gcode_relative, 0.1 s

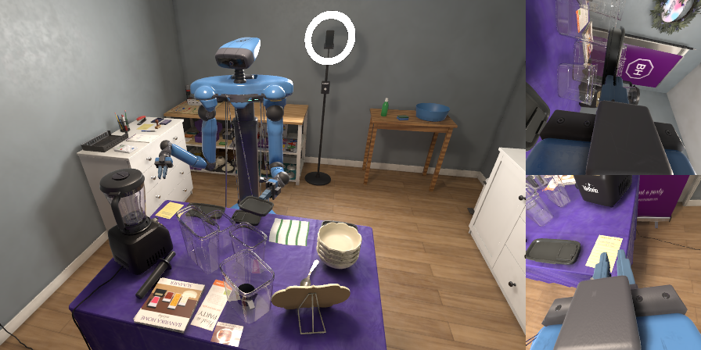R 417 -442 157, 87 10 -48, 11 -99 0, 16. L 658 169 178, 89 -45 0, 0 -1 100, 3. Base. Camera 1869 262 1017, -86 -6 -50, -6 100 -2

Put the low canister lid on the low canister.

T2 G91 G1 X-5.0 Y-23.5 Z-0.4 A0.0 B0.1 C-1.3 S0.0
